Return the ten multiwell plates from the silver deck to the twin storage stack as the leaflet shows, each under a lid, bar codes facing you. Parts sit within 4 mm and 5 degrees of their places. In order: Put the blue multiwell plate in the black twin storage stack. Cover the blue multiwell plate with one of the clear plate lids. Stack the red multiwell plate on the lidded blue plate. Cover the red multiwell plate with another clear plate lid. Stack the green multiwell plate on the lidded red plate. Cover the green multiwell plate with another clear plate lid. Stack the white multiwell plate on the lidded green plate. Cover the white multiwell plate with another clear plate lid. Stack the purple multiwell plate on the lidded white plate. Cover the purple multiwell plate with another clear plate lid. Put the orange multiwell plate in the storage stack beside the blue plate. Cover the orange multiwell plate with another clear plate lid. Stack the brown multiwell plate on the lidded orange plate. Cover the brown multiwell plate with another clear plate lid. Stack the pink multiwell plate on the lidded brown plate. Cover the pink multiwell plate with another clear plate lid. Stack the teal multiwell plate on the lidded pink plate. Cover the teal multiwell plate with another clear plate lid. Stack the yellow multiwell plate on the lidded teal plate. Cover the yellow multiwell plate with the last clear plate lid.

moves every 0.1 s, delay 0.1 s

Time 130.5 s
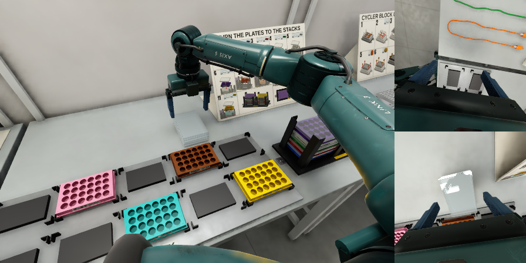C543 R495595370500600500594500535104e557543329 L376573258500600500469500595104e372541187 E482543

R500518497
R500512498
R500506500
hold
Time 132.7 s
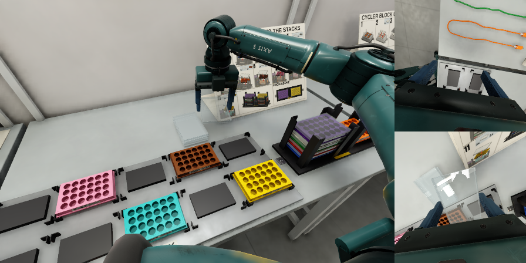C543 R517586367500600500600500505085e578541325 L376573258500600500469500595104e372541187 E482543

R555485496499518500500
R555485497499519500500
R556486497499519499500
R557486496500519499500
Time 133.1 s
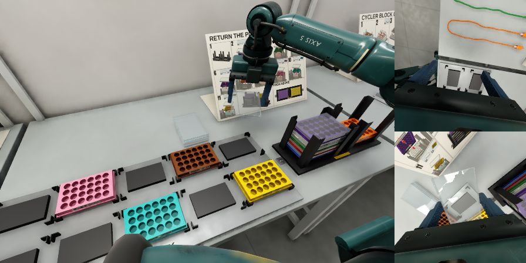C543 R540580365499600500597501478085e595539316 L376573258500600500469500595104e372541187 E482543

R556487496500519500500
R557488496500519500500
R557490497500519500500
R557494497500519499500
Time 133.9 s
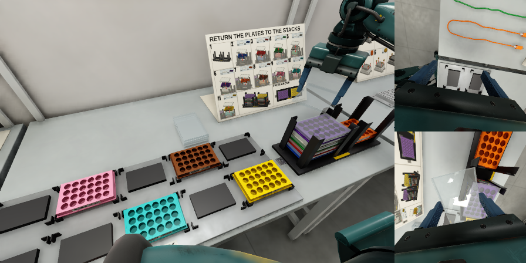C543 R589573362500600500571500429085e617538296 L376573258500600500469500595104e372541186 E482543

R557505497500518499500
R555505497500518499500
R550504496500517500500
R539503497500513500500
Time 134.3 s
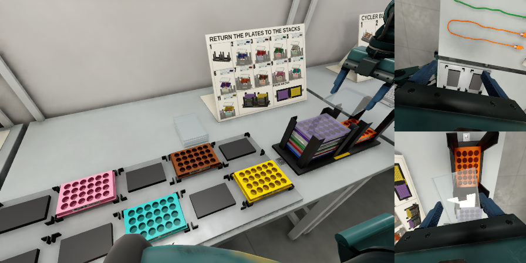C543 R612575360500600500549500413085e621539289 L376573258500600500469500595104e372541186 E482543

R526502498500508499500
R515501499500504499500
R509501499
R504500500500501500500
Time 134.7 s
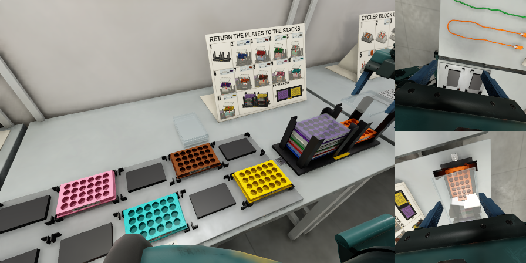C543 R625576359500600500536500407085e622540287 L376573258500600500469500595104e372541186 E482543

hold
hold
hold
hold
R500506500
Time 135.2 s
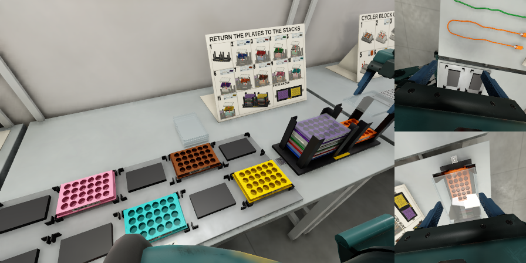C543 R626576359500600500536500407085e622540287 L376573258500600500469500595104e372541186 E482543

R500512500
R500514500
R500515500
R500520500501500500500
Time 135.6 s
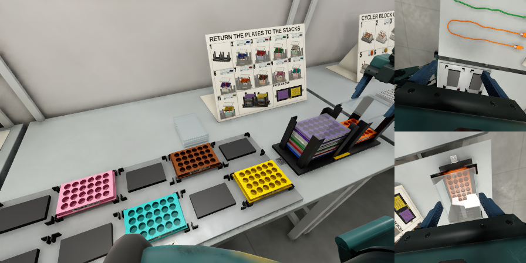C543 R626581359500600500536500407085e623540286 L376573258500600500469500595104e372541186 E482543

R501527500
R501534500
R501537500
R500532500
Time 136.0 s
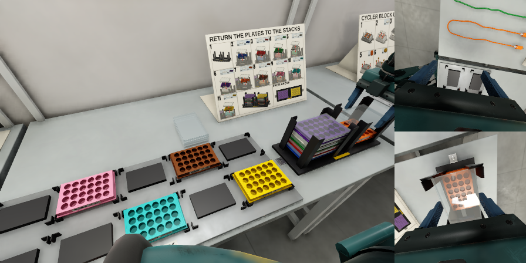C543 R626593359500600500536500407085e623542285 L376573258500600500469500595104e372541186 E482543

R500523500
R500515500
R500509500
R500504500
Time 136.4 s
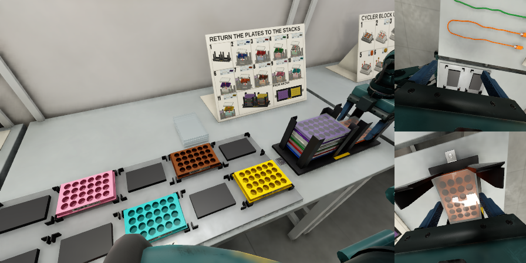C543 R626602359500600500536500407085e623543285 L376573258500600500469500595104e372541186 E482543

hold
hold
R501500501500500500519
hold
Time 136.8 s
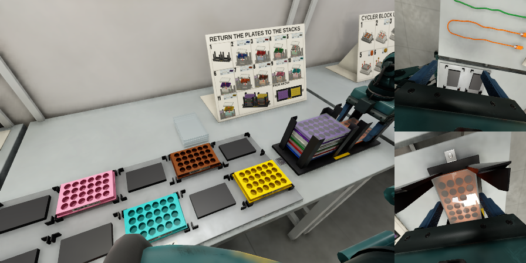C543 R626603359500600500536500407085e623543285 L376573258500600500469500595104e372541186 E482543

R500500500
hold
R500498500
R500488500
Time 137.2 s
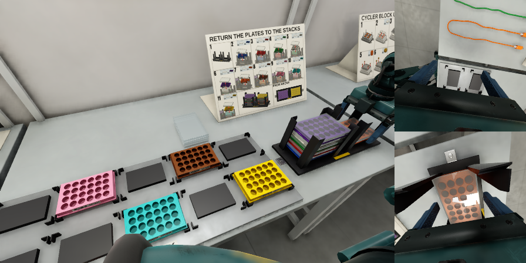C543 R626603360500600500536500407104e623543285 L376573258500600500469500595104e372541186 E482543

R499474500
R495459499
R490450498
R482448497
